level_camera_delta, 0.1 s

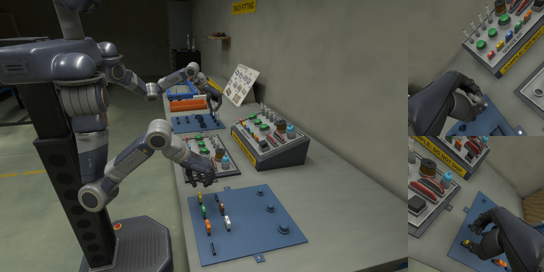R -20 472 550, 0 100 0, 98 0 20, 20, tips 15 29 124, 23 64 125, 7 64 125, -10 40 66, -21 39 59. L 51 414 1103, 0 100 1, -100 0 1, 9, tips 15 -33 124, 24 -59 126, 6 -54 125, -10 -43 56, -22 -42 51. Base. Camera 544, -1 47 88, 100 1 0

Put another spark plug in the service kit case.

R506501463500500500500t500499500i500499500m500500500r500500499l500500500 L499502446500500500491t501484495i498509497m499506497r500500500l501501501
